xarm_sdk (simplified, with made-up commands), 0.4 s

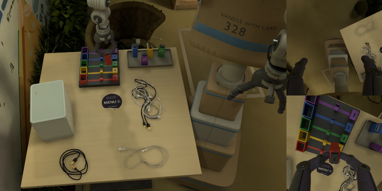R 35 -598 152, 0 0 -100, -65 76 1, 20, tips 0 -18 146, 0 19 146. L 345 37 457, 0 0 -100, 0 -100 0, 126, tips 0 75 146, 0 -74 147. Base. Camera 868 -156 1124, -55 -16 -82, -30 95 1
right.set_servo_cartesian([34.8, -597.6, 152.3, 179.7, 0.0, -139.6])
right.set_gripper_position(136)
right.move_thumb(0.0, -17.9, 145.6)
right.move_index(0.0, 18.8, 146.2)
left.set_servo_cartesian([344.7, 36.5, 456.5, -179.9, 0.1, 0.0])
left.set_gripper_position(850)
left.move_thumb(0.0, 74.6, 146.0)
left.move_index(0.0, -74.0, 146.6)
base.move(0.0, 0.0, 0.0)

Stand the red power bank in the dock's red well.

right.set_servo_cartesian([109.7, -663.8, 149.1, 179.9, -0.1, -152.3])
right.set_gripper_position(35)
right.move_thumb(0.0, -2.3, 139.4)
right.move_index(0.0, -5.0, 136.1)
left.set_servo_cartesian([344.9, 36.3, 456.5, -180.0, 0.1, 0.0])
